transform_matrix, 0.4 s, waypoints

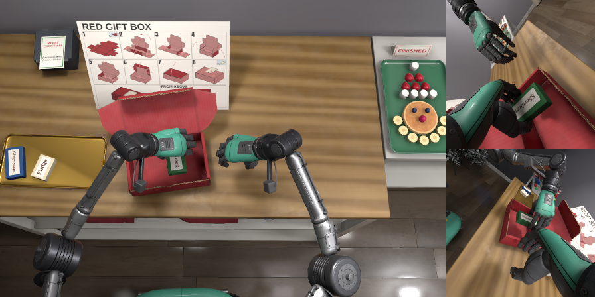R 543 -217 1001, 1 0 -100, 21 98 0, 44, tips 15 18 124, 21 77 125, 4 76 125, -12 77 121, -27 79 109. L 596 -44 967, 25 3 -97, -10 100 0, 48, tips 16 -13 124, 21 -76 125, 4 -76 125, -13 -76 121, -28 -71 109. Base. Camera 209 -161 2164, 31 -1 -95, -3 -100 0
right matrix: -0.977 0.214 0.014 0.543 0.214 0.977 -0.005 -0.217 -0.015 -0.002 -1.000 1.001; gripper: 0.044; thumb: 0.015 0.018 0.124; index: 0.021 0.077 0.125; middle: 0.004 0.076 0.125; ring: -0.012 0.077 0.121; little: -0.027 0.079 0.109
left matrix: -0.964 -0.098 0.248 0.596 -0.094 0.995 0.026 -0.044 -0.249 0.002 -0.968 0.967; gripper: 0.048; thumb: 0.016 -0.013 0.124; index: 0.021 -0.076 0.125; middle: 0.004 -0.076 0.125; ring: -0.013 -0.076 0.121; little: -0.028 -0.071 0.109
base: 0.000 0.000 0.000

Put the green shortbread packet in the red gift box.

right matrix: -0.977 0.215 0.014 0.543 0.214 0.977 -0.005 -0.216 -0.014 -0.002 -1.000 1.001; index: 0.021 0.076 0.125
left matrix: -0.962 -0.119 0.246 0.596 -0.116 0.993 0.026 -0.056 -0.247 -0.003 -0.969 0.899; gripper: 0.033; thumb: 0.016 -0.029 0.122; index: 0.021 -0.066 0.123; middle: 0.004 -0.070 0.124; ring: -0.013 -0.074 0.121
